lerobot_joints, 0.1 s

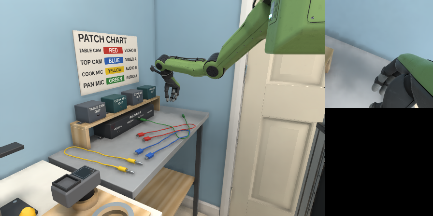R joints 34 32 59 -102 98, 504 -509 902, 8 16 -98, -47 -86 -18, 22, tips 15 29 124, 25 64 126, 7 67 125, -10 39 64. Torso joints 787. Base. Camera 232 526 1174, 28 -91 -29, -96 -29 -1
{"j1.pos": 33.9, "j2.pos": 32.2, "j3.pos": 58.6, "j4.pos": -101.5, "j5.pos": 98.1, "grip.pos": 23, "thumb_x.pos": 14.8, "thumb_y.pos": 28.8, "thumb_z.pos": 124.2, "index_x.pos": 24.5, "index_y.pos": 64.2, "index_z.pos": 125.7, "middle_x.pos": 6.6, "middle_y.pos": 66.6, "middle_z.pos": 125.3, "ring_x.pos": -9.9, "ring_y.pos": 39.2, "ring_z.pos": 63.8, "t1.pos": 787.2, "forward.pos": 0.0, "left.pos": 0.0, "turn_left.pos": 0.0}

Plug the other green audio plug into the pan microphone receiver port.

{"j1.pos": 35.0, "j2.pos": 31.9, "j3.pos": 54.0, "j4.pos": -103.9, "j5.pos": 104.5, "grip.pos": 28, "thumb_x.pos": 14.8, "thumb_y.pos": 26.1, "thumb_z.pos": 124.3, "index_x.pos": 23.8, "index_y.pos": 67.7, "index_z.pos": 125.1, "middle_x.pos": 6.7, "middle_y.pos": 68.3, "middle_z.pos": 125.3, "ring_x.pos": -9.9, "ring_y.pos": 39.8, "ring_z.pos": 65.6, "t1.pos": 787.2, "forward.pos": 0.0, "left.pos": 0.0, "turn_left.pos": 0.0}
